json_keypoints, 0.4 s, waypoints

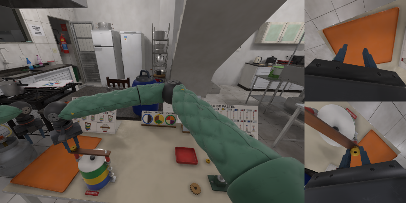R 633 278 245, 0 0 -100, -52 85 0, 27. L 819 557 181, -1 0 -100, 66 -75 0, 48. Base. Camera 154 -13 711, 87 -20 -46, -22 -98 1
{"right": {"points": [633.5, 277.7, 365.2, 645.4, 258.1, 245.1, 621.0, 298.2, 245.3]}, "left": {"points": [820.1, 557.4, 301.4, 841.9, 531.9, 181.3, 797.0, 582.7, 181.5]}, "base": [0.0, 0.0, 0.000]}

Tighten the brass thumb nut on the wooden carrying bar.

{"right": {"points": [632.5, 278.0, 364.8, 629.2, 268.9, 244.8, 635.8, 287.9, 244.8]}, "left": {"points": [819.7, 557.3, 301.6, 841.5, 531.7, 181.5, 796.5, 582.5, 181.7]}, "base": [0.3, -0.4, 0.000]}
